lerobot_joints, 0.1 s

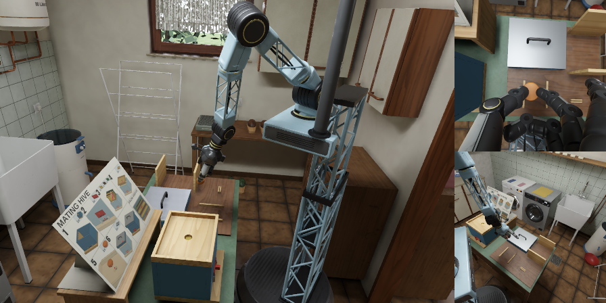R joints -73 52 -25 136 -19 -23 138, 420 348 275, 32 14 -94, 49 -87 4, 13, tips 0 -15 179, 30 109 168, 0 22 180, -30 -25 119. Torso joints 831. Camera -323 1296 1012, 48 -76 -45, -83 -56 6
{"j1.pos": -72.7, "j2.pos": 51.5, "j3.pos": -25.0, "j4.pos": 136.3, "j5.pos": -18.6, "j6.pos": -23.5, "j7.pos": 137.9, "grip.pos": 9, "thumb_x.pos": 0.0, "thumb_y.pos": -14.8, "thumb_z.pos": 178.8, "index_x.pos": 30.3, "index_y.pos": 109.4, "index_z.pos": 168.1, "middle_x.pos": 0.0, "middle_y.pos": 21.9, "middle_z.pos": 179.9, "ring_x.pos": -30.3, "ring_y.pos": -25.4, "ring_z.pos": 119.2, "t1.pos": 831.2}

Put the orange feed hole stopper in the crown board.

{"j1.pos": -78.0, "j2.pos": 49.5, "j3.pos": -23.7, "j4.pos": 134.0, "j5.pos": -14.7, "j6.pos": -17.6, "j7.pos": 139.4, "grip.pos": 0, "thumb_x.pos": 0.0, "thumb_y.pos": -6.9, "thumb_z.pos": 176.4, "index_x.pos": 30.3, "index_y.pos": 109.1, "index_z.pos": 168.1, "middle_x.pos": 0.0, "middle_y.pos": 9.7, "middle_z.pos": 175.8, "ring_x.pos": -30.3, "ring_y.pos": -25.3, "ring_z.pos": 119.3, "t1.pos": 831.1}
